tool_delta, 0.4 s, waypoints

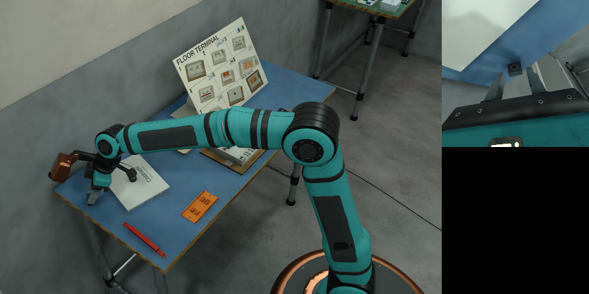R -402 969 819, -46 88 -10, 23 0 -97, 46. Camera 1010, 0 69 73, 100 0 0

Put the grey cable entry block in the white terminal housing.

R504499507
